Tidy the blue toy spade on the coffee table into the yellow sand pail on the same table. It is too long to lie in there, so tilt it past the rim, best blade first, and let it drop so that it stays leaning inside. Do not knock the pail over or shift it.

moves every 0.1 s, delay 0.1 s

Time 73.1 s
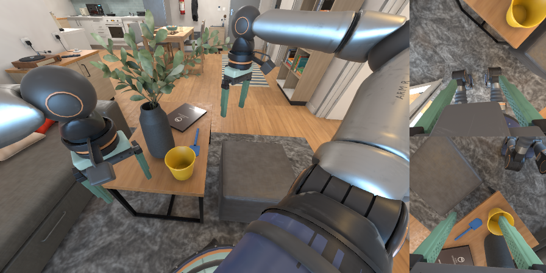C543 R525572359500600499423500437080e584517320 L455583295500600500578500563080e402533247

hold
R500502500 L500502500
R500509500e500509500 L500509500e500509500
R500517500e500518500 L500517500e500517500
R500523500e500522500 L500523500e500522500
R500526500e501523501 L500526500e499524500
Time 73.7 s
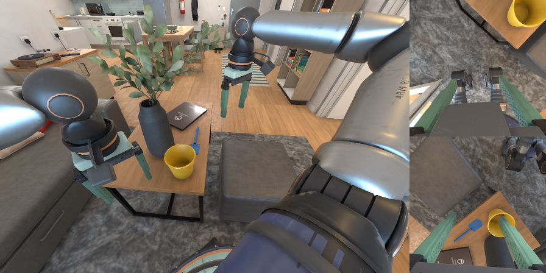C543 R525573359500600499423500437080e584517320 L455584295500600500578500563080e402533247

R500524500e501522501 L500524500e499523500
R500521500e500520500 L500520500e500520500
R500519500e500519499 L500519500e500519500
R500519500e500519500 L500519500e500519500
R500518500e500519500 L500519500e500519500
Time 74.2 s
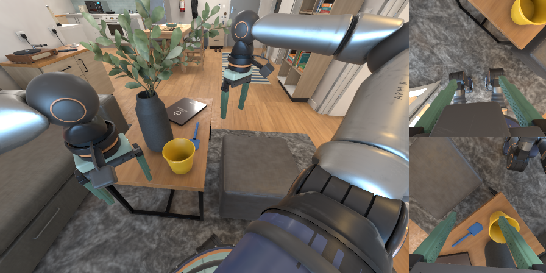C543 R525574359500600499423500437080e584517320 L455585295500600500578500563080e402534248

R500513500e499517499 L500513500e501516500
R500506500e499511499 L500506500e501510500
hold
hold
hold
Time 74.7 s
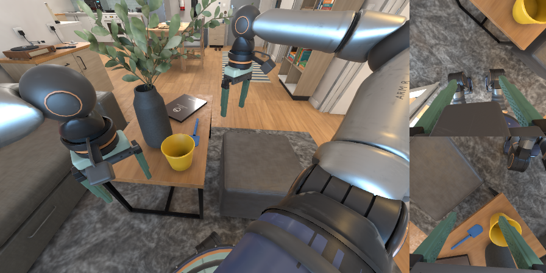C543 R525572359500600499423500437080e584517320 L455583295500600500578500563080e402533247

hold
hold
R501501502
R504501507501499502500
R507502514503497503500
R512504521504496504500e510511498
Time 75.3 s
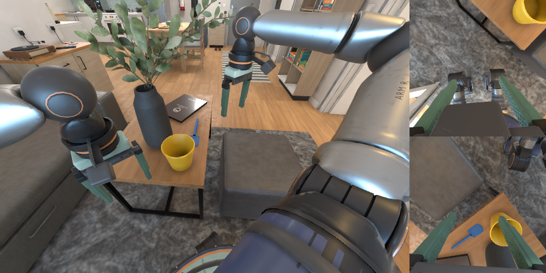C543 R526572361499600500423499436080e585519320 L455583295500600500578500563080e402533247

R516507527505495505500e513516498
R520510532507493506500e516522498
R524515536508492506500e516526499
R527520539509490505500e516532499
R528527540510488504500e514538501
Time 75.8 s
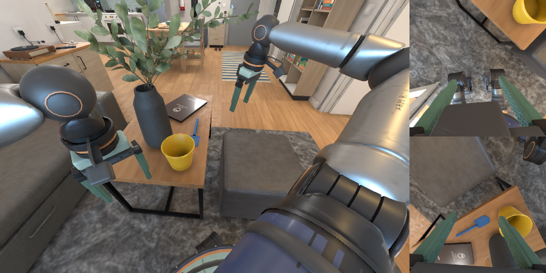C543 R537578377487599511432499427080e593532319 L455583295500600500578500563080e402533247

R527535539511486502500e510542503
R525543539511484499500e506544503
R519550537511481497500e500547505
R511556533510478495500e493548508
R502560530510475492500e485548511
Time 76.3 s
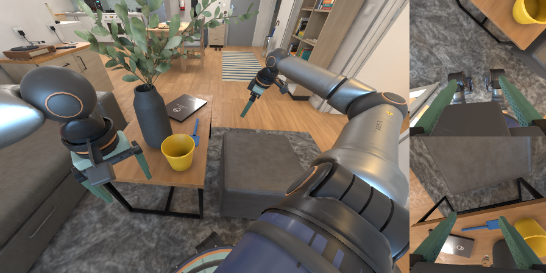C543 R549601397480595523458513410080e595556322 L455583295500600500578500563080e402533247

R488560527511472490500e479544512
R478558522511470489500
R468554520511467487500
R458548518511465485500
R450539515511464484500
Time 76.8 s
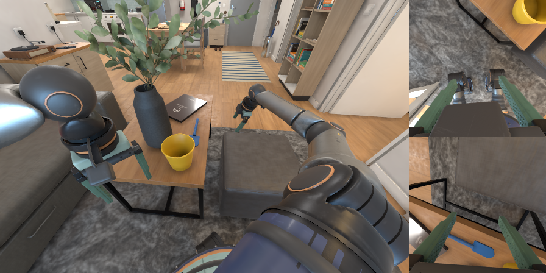C543 R537633410483594530518533407080e579578329 L455583295500600500578500563080e402533247

R446530513512464484500
R443522511513465484500
R444513510513466484500
R447505509512469485500
R450500507512472486500
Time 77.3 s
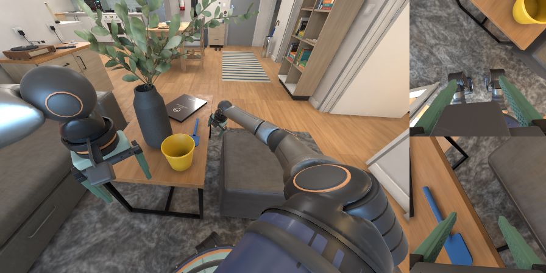C543 R508645416487591541578534448080e556586335 L455583295500600500578500563080e402533247

R457497505511476487500
R466495504509481490500
R473495503507485492500
R482497502505490495500
R490498501503495498500
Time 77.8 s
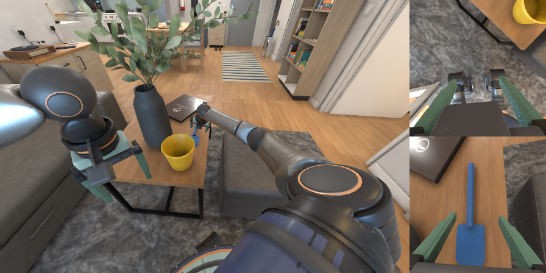C543 R488643419487585551597522487080e545585336 L455583295500600500578500563080e402533247

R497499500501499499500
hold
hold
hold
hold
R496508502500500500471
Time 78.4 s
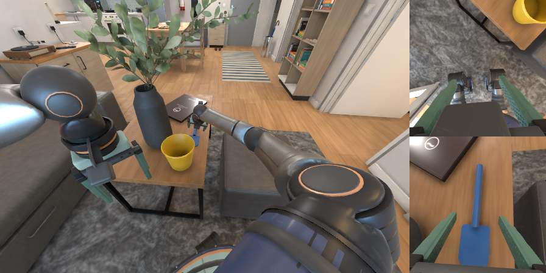C543 R486642419487585552597521490080e544585336 L455583295500600500578500563080e402533247

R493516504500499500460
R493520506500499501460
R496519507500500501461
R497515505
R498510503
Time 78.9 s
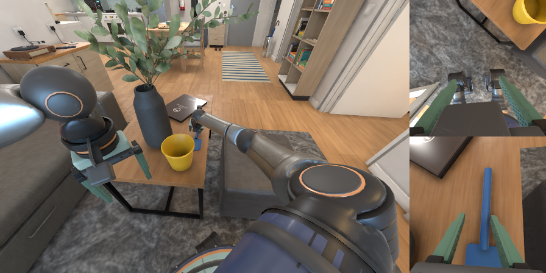C543 R483652421486585551597521491039e535586335 L455583295500600500578500563080e402533247

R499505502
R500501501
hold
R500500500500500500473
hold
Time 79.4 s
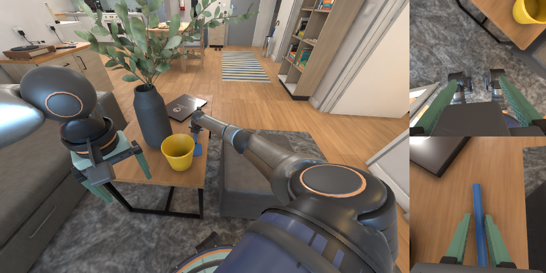C543 R483653422486585551597521491023e534586335 L455583295500600500578500563080e402533247

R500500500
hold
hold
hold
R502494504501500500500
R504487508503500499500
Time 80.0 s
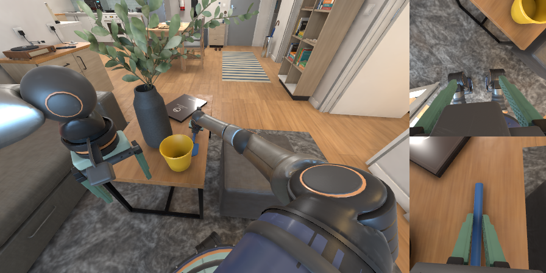C543 R484652422486585552597521491016e534586335 L455583295500600500578500563080e402533247

R506473512506500499500
R507462514508499499500
R508453514510499499500
R507448513513498499500
R506447508514498499500
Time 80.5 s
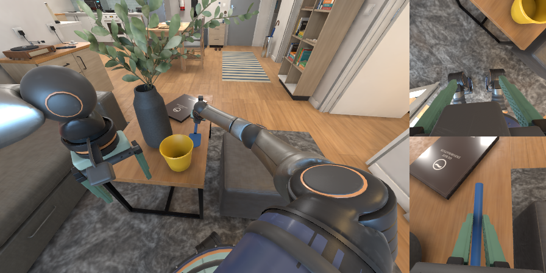C543 R487631430487574566598520496016e544582338 L455583295500600500578500563080e402533247

R505448503514497499500
R502447498515497500500
R500449493515497500500
R496450487515497499500
R493453480514496499500
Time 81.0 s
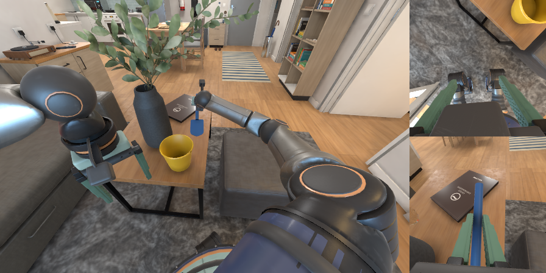C543 R488602428484553583598519507016e557578338 L455583295500600500578500563080e402533247

R489457473514496500500
R486462468514496500500
R481469462513497500500
R478476459512497500500
R474484456510497500500
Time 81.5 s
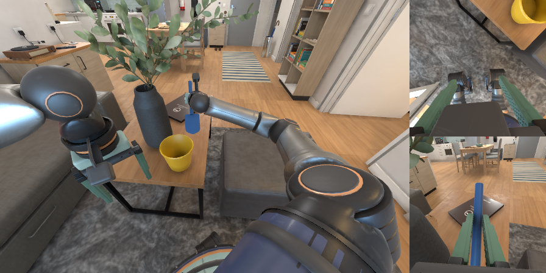C543 R480582410478530593597515518016e562578337 L455583295500600500578500563080e402533247

R471490455508497501500
R471496459507498501500
R474500464505499500500
R480502473503499500500
R488502484
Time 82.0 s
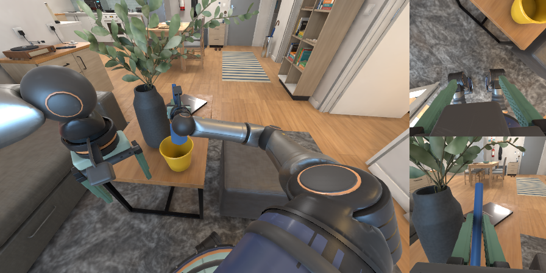C543 R467579389475519595596514522016e552585336 L455583295500600500578500563080e402533248

R494502493
hold
hold
hold
R501508500
R500519499
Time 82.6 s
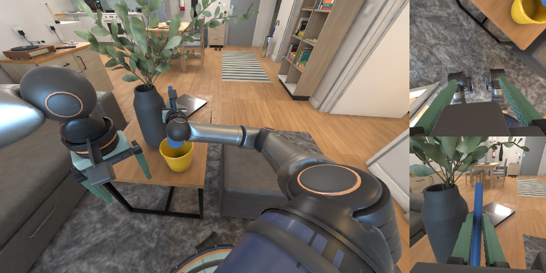C543 R465580387475519595596514523016e550586336 L455583295500600500578500563080e402533247

R500533498501500501500
R500543497
R500547497500500501500
R500545497
R500540497
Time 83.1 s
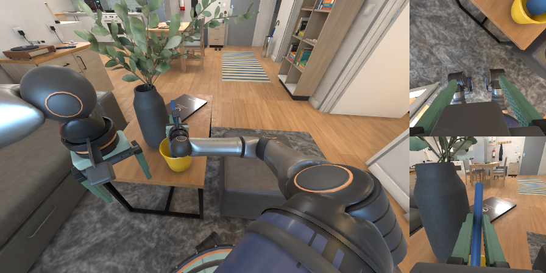C543 R465600386475518595596516523016e552594331 L455583295500600500578500563080e402533247

R500531498
R500522499499499500500
R500512500
R501505500
R500502499
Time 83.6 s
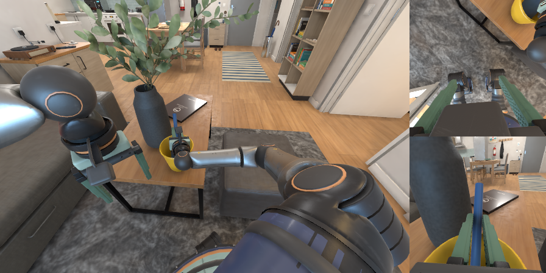C543 R465613385474518595596516523016e553597328 L455583295500600500578500563080e402533247

hold
hold
R500500500500501500523
hold
R500499501500500500500
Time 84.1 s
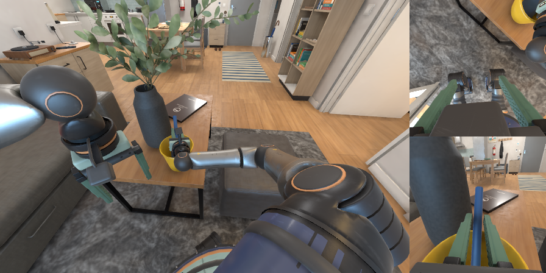C543 R465614385475518595596516523030e552597328 L455583295500600500578500563080e402533247

hold
R500499500
R501494497
R502487495500501500522
R506476491
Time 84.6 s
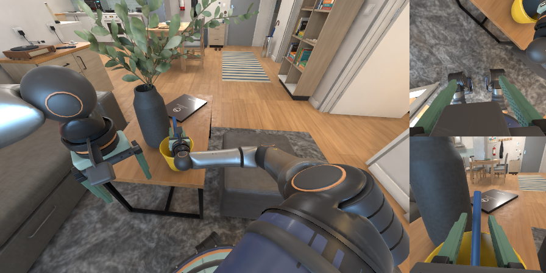C543 R465611384475518595596516522042e553597329 L455583295500600500578500563080e402533247

R510468487500500500538e509488507
R515464485
R520464485
R524467486
R525471488
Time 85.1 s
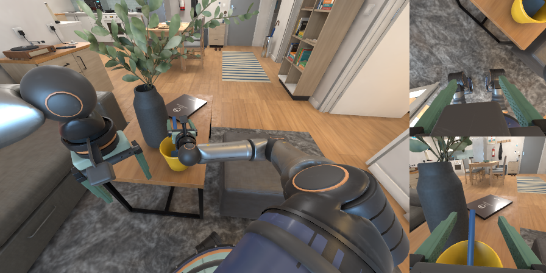C543 R475592376475518595596516523080e561590331 L455583295500600500578500563080e402533247

R520479492
R513488496
R507495499
R502498500
hold
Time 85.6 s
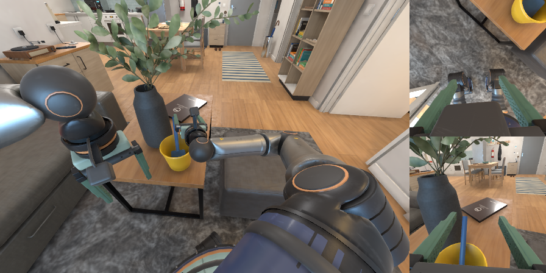C543 R481586374475518595596516522080e566586332 L455583295500600500578500563080e402533247

hold
hold
hold
hold
hold
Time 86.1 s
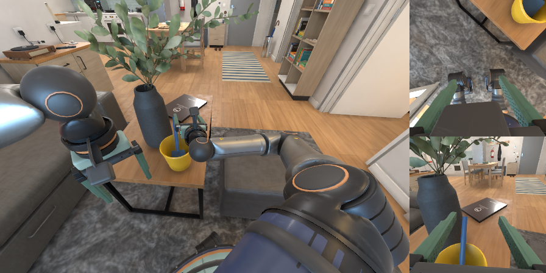C543 R481586374475518595596516522080e566586332 L455583295500600500578500563080e402533247

hold
hold
hold
hold
hold
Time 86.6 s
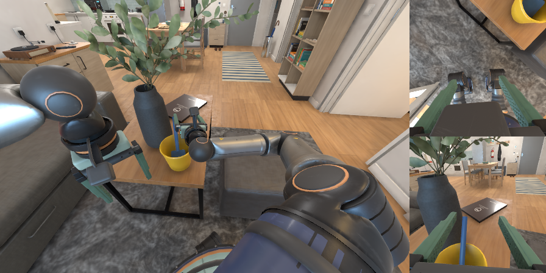C543 R481586374475518595596516522080e566586332 L455583295500600500578500563080e402533247

done
